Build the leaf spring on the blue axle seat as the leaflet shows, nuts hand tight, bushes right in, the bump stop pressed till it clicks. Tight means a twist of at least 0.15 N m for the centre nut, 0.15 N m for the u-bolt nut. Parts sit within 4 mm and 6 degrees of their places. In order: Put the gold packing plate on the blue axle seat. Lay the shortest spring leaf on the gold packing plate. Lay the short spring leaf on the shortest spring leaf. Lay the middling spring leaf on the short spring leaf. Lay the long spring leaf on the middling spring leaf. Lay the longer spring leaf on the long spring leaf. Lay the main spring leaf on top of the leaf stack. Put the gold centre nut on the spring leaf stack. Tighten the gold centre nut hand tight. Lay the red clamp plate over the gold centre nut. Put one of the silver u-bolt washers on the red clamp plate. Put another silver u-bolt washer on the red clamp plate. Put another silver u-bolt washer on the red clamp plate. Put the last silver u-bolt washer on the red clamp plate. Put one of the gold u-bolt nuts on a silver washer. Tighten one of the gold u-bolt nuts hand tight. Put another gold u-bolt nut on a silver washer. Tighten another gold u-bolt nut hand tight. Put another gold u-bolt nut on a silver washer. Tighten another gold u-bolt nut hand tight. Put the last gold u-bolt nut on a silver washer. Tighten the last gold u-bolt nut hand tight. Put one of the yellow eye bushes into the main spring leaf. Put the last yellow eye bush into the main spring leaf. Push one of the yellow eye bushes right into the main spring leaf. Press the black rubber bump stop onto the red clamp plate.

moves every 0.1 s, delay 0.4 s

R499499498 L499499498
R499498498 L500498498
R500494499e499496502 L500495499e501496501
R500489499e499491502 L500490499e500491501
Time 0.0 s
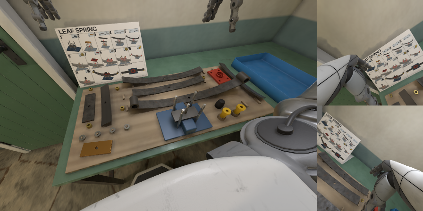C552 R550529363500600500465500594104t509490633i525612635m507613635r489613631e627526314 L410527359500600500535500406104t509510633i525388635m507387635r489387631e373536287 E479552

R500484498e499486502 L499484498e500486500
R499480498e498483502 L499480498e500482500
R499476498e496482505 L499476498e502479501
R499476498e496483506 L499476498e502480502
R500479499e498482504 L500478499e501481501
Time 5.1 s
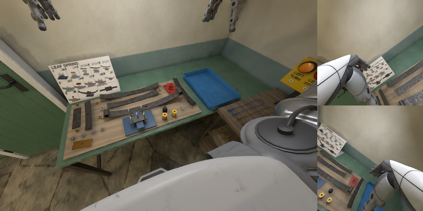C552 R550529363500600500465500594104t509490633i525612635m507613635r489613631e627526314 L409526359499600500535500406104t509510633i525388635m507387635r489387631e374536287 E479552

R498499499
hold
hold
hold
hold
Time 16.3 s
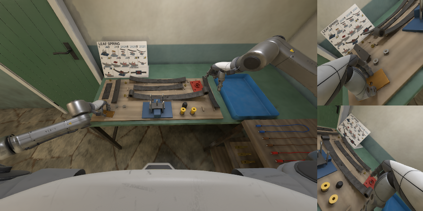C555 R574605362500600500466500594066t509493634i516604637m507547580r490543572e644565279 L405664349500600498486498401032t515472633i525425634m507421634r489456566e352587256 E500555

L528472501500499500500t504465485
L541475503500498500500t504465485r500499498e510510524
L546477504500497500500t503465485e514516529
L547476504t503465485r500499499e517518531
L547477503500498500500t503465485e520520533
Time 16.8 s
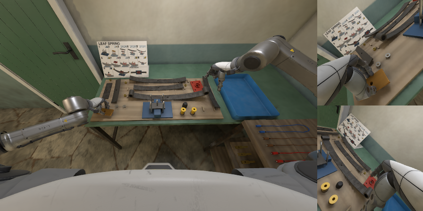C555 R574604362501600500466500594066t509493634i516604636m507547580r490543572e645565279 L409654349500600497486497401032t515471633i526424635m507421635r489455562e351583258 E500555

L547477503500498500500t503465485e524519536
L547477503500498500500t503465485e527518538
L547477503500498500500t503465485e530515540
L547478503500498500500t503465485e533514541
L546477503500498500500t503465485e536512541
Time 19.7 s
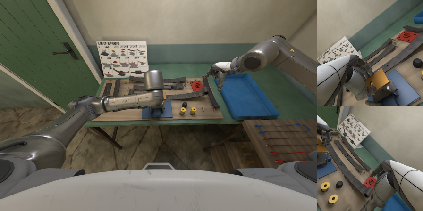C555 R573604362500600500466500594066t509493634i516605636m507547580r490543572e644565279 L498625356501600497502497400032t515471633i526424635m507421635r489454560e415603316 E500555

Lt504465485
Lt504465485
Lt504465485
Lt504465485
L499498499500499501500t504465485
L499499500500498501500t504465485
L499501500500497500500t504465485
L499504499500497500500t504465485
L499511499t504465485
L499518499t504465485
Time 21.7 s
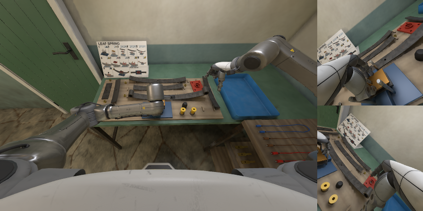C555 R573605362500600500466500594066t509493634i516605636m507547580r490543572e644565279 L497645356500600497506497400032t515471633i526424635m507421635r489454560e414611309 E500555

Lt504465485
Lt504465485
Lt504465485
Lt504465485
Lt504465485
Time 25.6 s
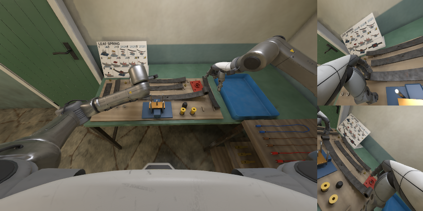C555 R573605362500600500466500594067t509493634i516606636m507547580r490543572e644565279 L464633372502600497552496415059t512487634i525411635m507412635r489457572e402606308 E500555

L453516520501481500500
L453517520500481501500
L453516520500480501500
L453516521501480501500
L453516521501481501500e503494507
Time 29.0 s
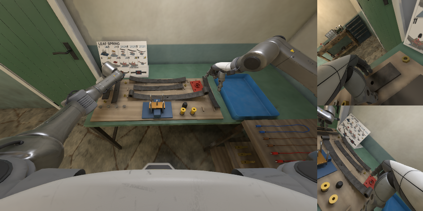C555 R574605361500600500466500594067t509493634i516606636m507547580r490543572e644565278 L390665406502600500600498506059t512487634i525411635m507412635r489457572e412597318 E500555

Lt501495500i500505500m500505500
hold
Lt501495500i500505500m500505500
Lt501496500i500505500m500505500
Li500505500m500505500
Lt500497500i500501500m500499500
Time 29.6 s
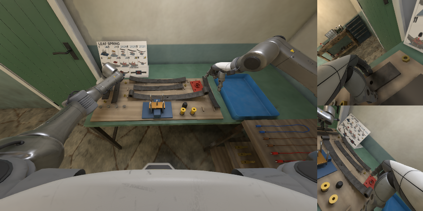C555 R574605361500600500466500594067t509493634i516607636m507547580r490543572e644565278 L390665406502600500600498506052t513483634i525415635m507416635r489457572e412598318 E500555

Lt500494499i500504499m500503499r500500499
Lt501484498i499508499m500508498r500500497
Lt500490499i499506499m500507499r500500497
Lt500496499i500505499m500505499r500500497
Lt499499500i500503500m500502500
Lt499500500i500501500
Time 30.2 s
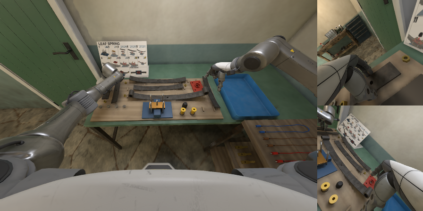C555 R574605361500600500466500594067t509493634i516607636m507547580r490543572e644565278 L390665406502600500600498506043t514478634i526419635m507418635r489457570e412598318 E500555

Lt499499500
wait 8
L501501498500500500500
L501500498500500502500
hold
Lt500498500i500504500m500505499
Lt500498500
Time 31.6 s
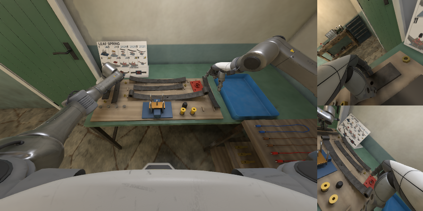C555 R574605362500600500466500594068t509493634i516607636m507547580r490543572e644565279 L389665406502600500600498506037t515473633i525421635m507420635r489457568e412598318 E500555

Lt500498500i500504500
Lt500497499
Lt500495499i500503499m500504499r500499500
Lt500494499i500504499m500505499
Lt500493499r500499499
Lt500492499i499504500m500506499
Lt500491498
Lt500490497i499505499m499507498r500500499
Lt500488497
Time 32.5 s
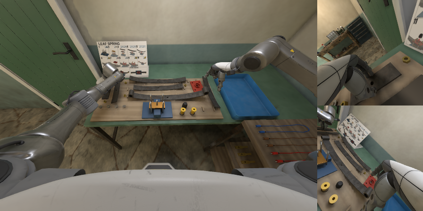C555 R574605362500600500466500594068t509493634i516607636m507547580r490543572e644565278 L389664406500600500600500506033t515473634i525425635m507422635r489455567e412598318 E500555

Lt500487497i500506499m500508498
Lt501486497r500500499
Lt501485496i499507498m500509497
Lt501484496m499510497
Lt501483495i499508498
Lt501481495m499511497r500500499
Lt501480495i499509498
Lt501479494m500512496
Lt502478493i499510497
Lt502477493i499511497m499513496r500499499
Lt502476492
Lt502475492i499512497m499514495
Lt502474491r500500499
L500499498t502473491i499513497m499515495
L500496498t502472490
L500492498t503471489i499514496m499516494
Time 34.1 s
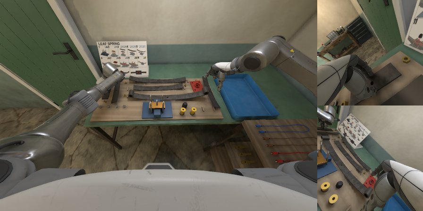C555 R574605362500600500466500594068t509493634i516607636m507547580r490543572e644565278 L390664406500600500600500506033t515473634i525425635m507422635r489454563e412598319 E500555

L500488498t503470489r500500499
L499485498t503469489i498515496m500517494
L500485498t503468488
L500488498t503467487i498516495m499518493r499499499
Lt503466487i498516495m499519493
Lt504465486
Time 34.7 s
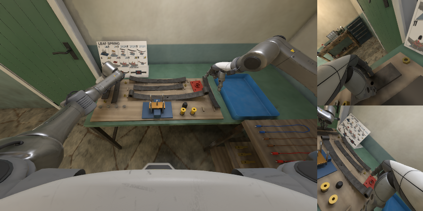C555 R574605361500600500466500594068t509493634i516607636m507547580r490543572e645565278 L390661405500600500600500506032t515473634i526425635m507422635r489455562e410597317 E500555

Lt504464485i498517494m499519492
Lt504463485m498520492
Lt504463485r500500499
Lt504463485
Lt504463485
Lt504463485
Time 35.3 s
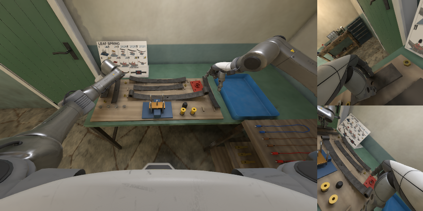C555 R574605361500600500466500594068t509493634i516607636m507547580r490543572e645565278 L390659405500600500600500506032t515473634i525426635m508423635r488454561e409597317 E500555

Lt504463485
L500496498t504463485
L501491498t504463485
L502485497500501500500t504463485
L506483495500503500500t504463485
L511484493500505500500t504463485
L516487491500506500500t504463485
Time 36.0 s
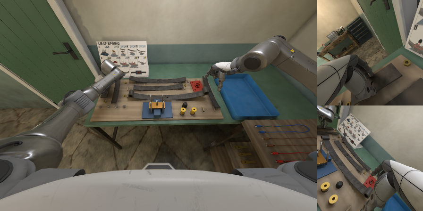C555 R574605361500600500466500594068t509493634i516607636m507547580r490543572e645565278 L390658405500600500600500506032t515473634i525426635m507423635r488454560e409597317 E500555

L518487491500507500500t504463485e492502495
L520488490499508500500t504463485e492501495
L521488489499509499500t504463485
L523489489500510499500t504463485
L524488488500510500500t504463485
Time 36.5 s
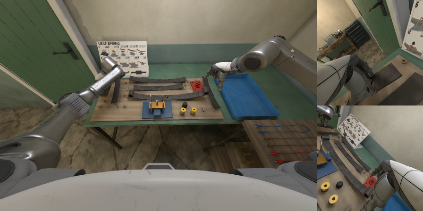C555 R574605361500600500466500594068t509493634i516607636m507547580r490543572e645565278 L396651402499600501600501497032t515473634i525426635m507423635r488454560e403599313 E500555

L525488488499511500500t504463485
L526487487499511500500t504463485
L527487487500511499500t504463485
L527487487500511499500t504463485e497501498
L527487487499512500500t504463485e498499499
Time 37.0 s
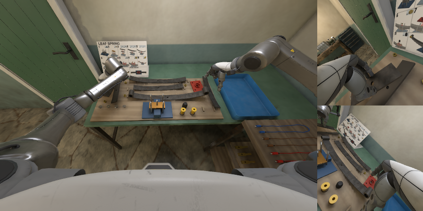C555 R574605361500600500466500594068t509493634i516607636m507547580r490543572e645565278 L408646397499600501598501479032t515473634i525426635m507423635r488454560e399601309 E500555

L527487487499512500500t504463485
L527487487500511500500t504463485
L527487486500511500500t504463485
L527486487499511500500t504463485
L527486487499512499500t504463485e502498503
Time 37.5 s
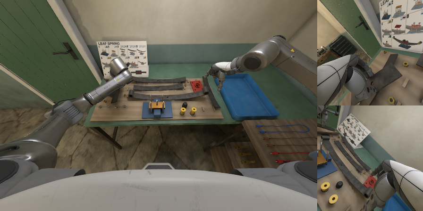C555 R574605361500600500466500594068t509493634i516607636m507547580r490543572e645565278 L423640391499600501591501459032t515473634i525426635m507423635r488454560e397603307 E500555

L527486487500512499500t504463485e501497503
L526487487500511500500t504463485e503498503
L526487487500511500500t504463485e505498504
L526487487499511500500t504463485e505498505
L526486486499511500500t504463485e506498506
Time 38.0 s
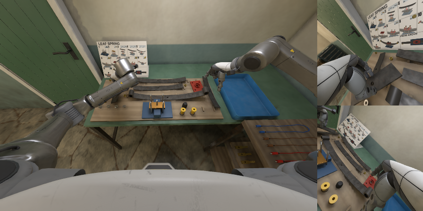C555 R574605361500600500466500594068t509493634i516607636m507547580r490543572e644565278 L437634384499600501581501441032t515473634i525426635m507423635r488454560e397603307 E500555

L527486486500511500500t504463485e507498506
L527486487500512500500t504463485e507498506
L527487487500512500500t504463485e508497506
L526487486499511500500t504463485e508497507
L526487486499511499500t504463485e508495508
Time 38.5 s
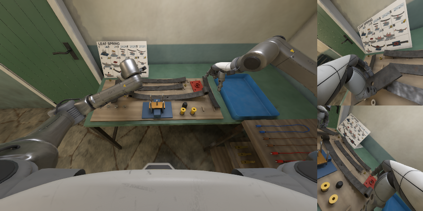C555 R574605361500600500466500594068t509493634i516607636m507547580r490543572e644565278 L451628378498600501567502426032t515473634i525426635m507423635r488454560e399603309 E500555

L526487487500511499500t504463485e507493509
L527486487500512500500t504463485e508492510
L526487486500512500500t504463485e509492510
L526487486500511500500t504463485e506487512
L526489486500511500500t504463485e503478515
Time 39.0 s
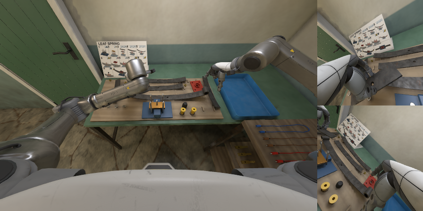C555 R573605361500600500466500594068t509493634i516607636m507547580r490543572e644565278 L465622371499600501550502414032t515473634i525426635m507423635r488454560e403601312 E500555

L526491487499511500500t504463485e500471517
L526495487499512500500t504463485e500469517
L526498487500512499500t504463485e502469516
L525500486500511499500t504463485e505474514
L525501486499511500500t504463485e509486510
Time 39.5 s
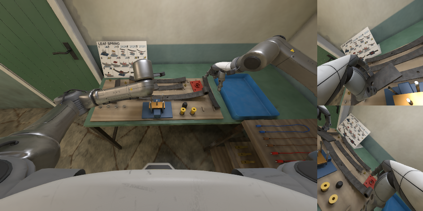C555 R573605361500600500466500594068t509493634i516607636m507547580r490543572e644565278 L480618365498600502531502405032t515473634i525426635m507423635r488454560e406592319 E500555

L523504487499510500500t504463485e511498505
L519506490500509499500t504463485e510503502
L512510493500506499500t504463485e505507499
L505512496t504463485e503507498
L500508498t504463485e501504498
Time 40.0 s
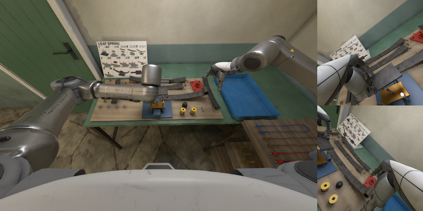C555 R573605361500600500466500594068t509493634i516607636m507547580r490543572e644565278 L494619358498600502511502401032t515473634i525426635m507423635r488454560e409583325 E500555

Lt504463485
Lt504463485
Lt504463485
Lt504463485
Lt504463485
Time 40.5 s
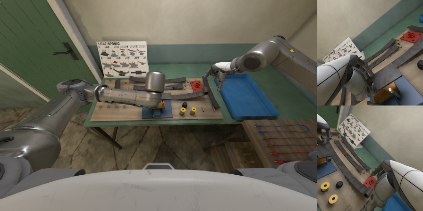C555 R573605361500600500466500594068t509493634i516607636m507547580r490543572e644565278 L497625357498600501506502400032t515473634i525426635m507423635r488454560e411586324 E500555

Lt504463485
Lt504463485
Lt504463485
Lt504463485
Lt504463485
Lt504463485
Lt504463485
L499498500t504463485
Lt504463485
Lt504463485
Lt504463485
Lt504463485
L498500498t504463485
L498506497t504463485
L498513497t504463485
L499518498t504463485
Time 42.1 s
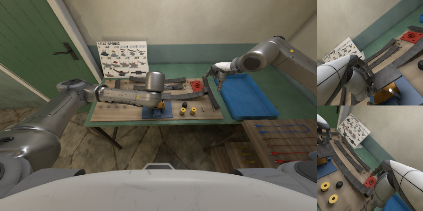C555 R573605361500600500466500594068t509493634i516607636m507547580r490543572e644565278 L497625357499600502506502400032t515473634i525426635m507423635r488454560e411586324 E500555

L499520499t504463485
L499520499t504463485e499508496
L499521499t504463485e499507496
L499521498t504463485e500509495
L499519498t504463485e500509495
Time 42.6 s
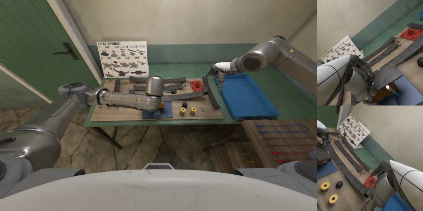C555 R573605361500600500466500594068t509493634i516607636m507547580r490543572e644565278 L497633357498600501506501400032t515473634i525426635m507423635r488454560e410590322 E500555

L499516498t504463485e501508496
L499513499t504463485e501506497
L499509499t504463485
L499504499t504463485
Lt504463485
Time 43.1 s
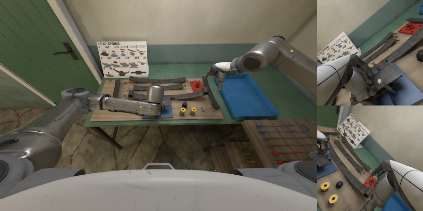C555 R573605361500600500466500594068t509493634i516607636m507547580r490543572e644565278 L497644357498600501506502400032t515473634i525426635m506423635r488454560e410595319 E500555

Lt504463485
Lt504463485
Lt504463485
Lt504463485
Lt504463485
Lt504463485
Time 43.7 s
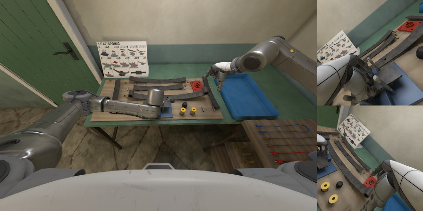C555 R573605362500600500466500594068t509493634i516607636m507547580r490543572e644565279 L497647357499600502506502400032t515473634i525426635m506423635r488454560e410596319 E500555

Lt504463485
L499500499t503467487i499514496m500516493r500500501
Lt501484495i500503499m500506497r501502505
Lt498505500i500490501m500493500r501503507
L499500499t498514500i500486501m500489500r500501506
Lt497517500i500485500m500488500r500500503
Lt498514500i500492500m500494500r500500503
Lt499504500i500498500r500500504
Lt500499500i500501500r500500505
L498495500r500500505
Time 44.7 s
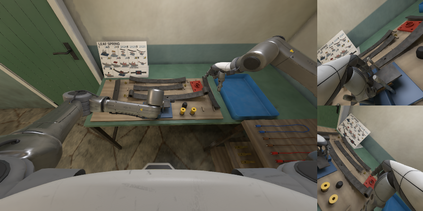C555 R573605362500600500466500594068t509493634i516607636m507547580r490543572e644565279 L497647357498600502506502400049t513481634i525415636m507415635r489456567e410596319 E500555

L498487500r500500504
L497478500
L497471500
L497467500e499483509
L499467499r500500499e501482510
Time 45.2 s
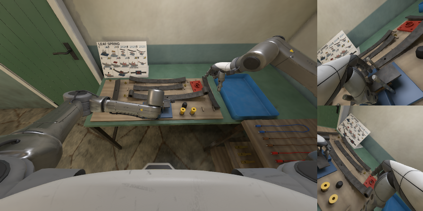C555 R573605362500600500466500594068t509493634i516607636m507547580r490543572e644565279 L497646357498600502506502400059t512487634i525412635m507411635r489457572e410596319 E500555

L500467499r500500498e502482510
L500466499t500491500i500504500m500504500r500500497
L493473502499497500500t500499500i500501500m500501500
L480487509498491499500t500494500i500503500m500503500
L470501515498486497500t500502500i501500500m500501500
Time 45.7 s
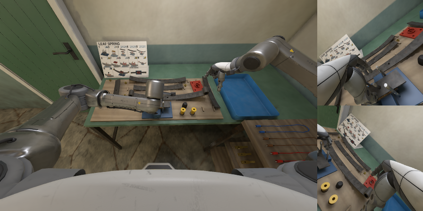C555 R573605362500600500466500594068t509493634i516607636m507547580r490543572e644565279 L497631357499600502506502400059t512487634i525412635m507411635r489457573e410588323 E500555

L464510518498483496500m500501500
L462514519497482497500e481506489
L463514518497482497500e483505490
L464514518498482497500i499500500e485505490
L463514518498482497500
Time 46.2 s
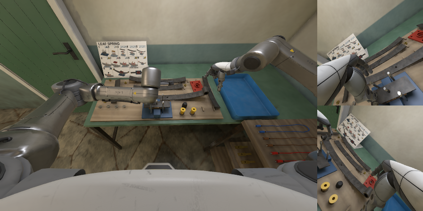C555 R573605362500600500466500594068t509493634i516607636m507547580r490543572e644565279 L488624362502600499520499402052t513483634i526414635m507414635r489457571e404587321 E500555

L463514519498482497500
L463515519497482497500
L463514518498482496500
L463514518498482496500e491503493
L463514518498482497500e493501495
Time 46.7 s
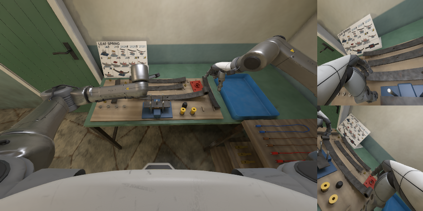C555 R573605362500600500466500594068t509493634i516607636m507547580r490543572e644565278 L470632372509600495550491414054t513484634i525414635m507414635r489457571e396590316 E500555

L463514518497482497500
L463514518498482497500
L464514518498483497500
L463514518498482497500
L463514517498482497500
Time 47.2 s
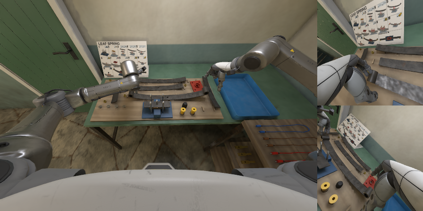C555 R574605362500600500466500594068t509493634i516607636m507547580r490543572e644565278 L451640382517598494575483436054t513484634i525414635m507414635r489457571e391592312 E500555

L463514518498482497500e504499503
L464514518498482497500e506497506
L464514518498482497500
L464514518498482497500
L465512517498483497500
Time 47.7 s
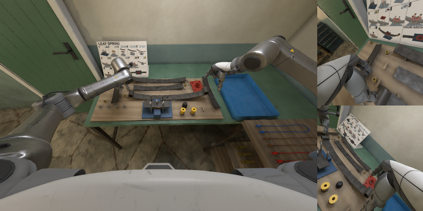C555 R574605361500600500466500594068t509493634i516607636m507547580r490543572e644565278 L432648392525597496590475464054t513484634i525414635m507414635r489457571e392593311 E500555

L468512515498484498500
L473509512499487498500
L480506510500490499500
L487503505500494500500
hold
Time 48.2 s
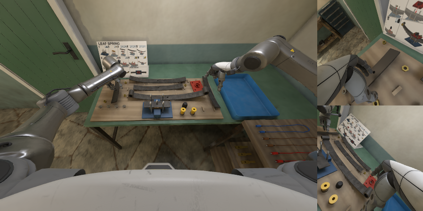C555 R574605361500600500466500594068t509493634i516607636m507547580r490543572e644565278 L414655402532595500594468496054t513484634i525414635m507414635r489457571e397592315 E500555

hold
L500499499
hold
hold
hold
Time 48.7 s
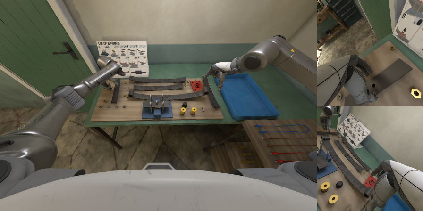C555 R574605361500600500466500594068t509493634i516607636m507547580r490543572e644565278 L407658406534594502594466508054t513484634i525414635m507414635r489457571e401590317 E500555

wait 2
L502504498500499501500
L504509498
L505510498500499501500
L503509498
L502505498
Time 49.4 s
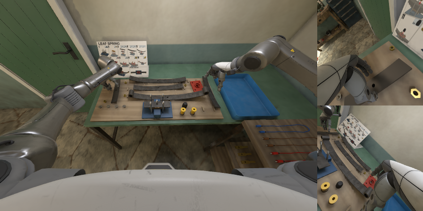C555 R574605361500600500466500594068t509493634i516607636m507547580r490543572e644565278 L407658406534594503594466508054t513484634i525414635m507414635r489457571e401591318 E500555

hold
hold
Lt500498500i500501500m500501500
Lt501495500i500505500m500505500
hold
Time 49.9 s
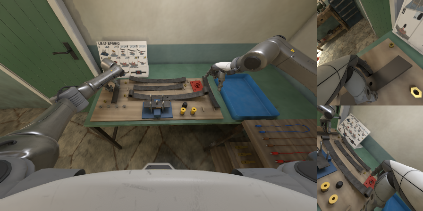C555 R574605361500600500466500594068t509493634i516607636m507547580r490543572e644565278 L409663406532595503594468509053t513484634i525414635m507414635r489457571e404592318 E500555

Lt501496500i500505500m500505500
Lt501497500i500499500m500499500
Lt500497500m500499500
Lt500497500
Lt501497500
Lt500494499i500503500m500504499
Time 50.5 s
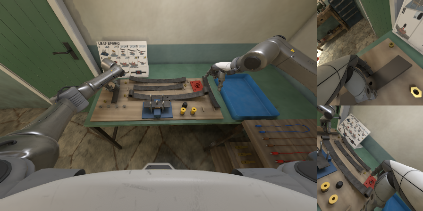C555 R574605361500600500466500594068t509493634i516607636m507547580r490543572e645565278 L409663406532595503594468509044t514478634i525417635m507417635r489457571e404592318 E500555

Lt500495499i500504500r500500499
Lt500495499m500505499r500500498
Lt500496500i500503500
Lt500496500i500503500r500499498
Lt500497500m500503500
Lt500496499i500503499m500503500
Lt500495499i500503499m500504500
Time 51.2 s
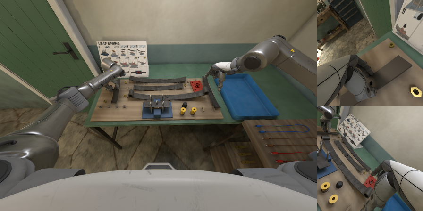C555 R574605361500600500466500594068t509493634i516607636m507547580r490543572e644565278 L409663406532595503594468509036t515473633i525420635m507421634r489457569e404592318 E500555

Lt500494499i500503500r500500499
Lt500492498i500503500m500505499
Lt500491498r500500499
Lt500490498m500506499r500500499
Lt500489497i499503499m500506498
Lt501488497i499504499m500507498r500500499
Lt501487497
Lt501485496i499505499m499508498r500500499
Lt501484496i499506499
Lt501483496m500509498
Lt501482495i500507499m500510497r500499499
Lt501481494
Lt501480494i499508498m500511497
Lt502479493i499509498r500500499
Lt502478493m499512496
